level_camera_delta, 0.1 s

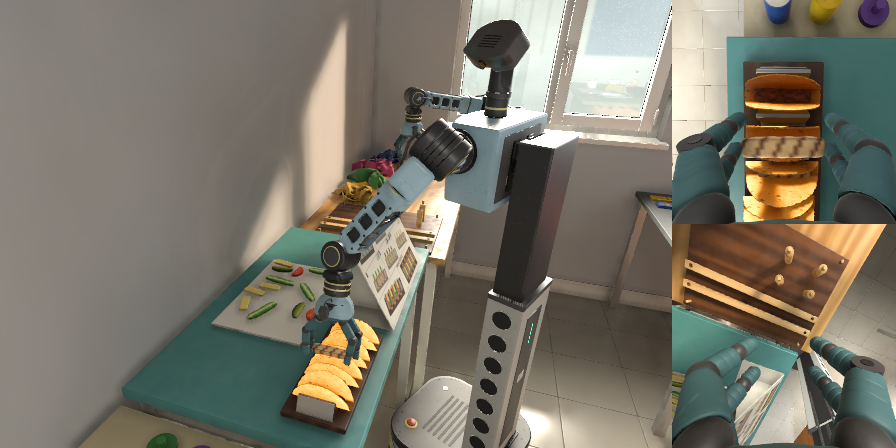R 288 481 1675, 0 100 0, 100 0 8, 53, tips 19 -35 131, 19 35 131, -19 35 131, -19 -35 131. L -7 680 799, -10 95 -29, -94 0 33, 81, tips 19 50 131, 19 -47 132, -19 -55 131, -19 53 131. Base. Camera 1629, 0 42 91, 100 -1 0

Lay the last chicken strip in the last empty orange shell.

R500500500500500500501t500500500i500500500m500500500r500500500 L500516501500500500499t500501500i500500500m500506501r500494501 B500500500
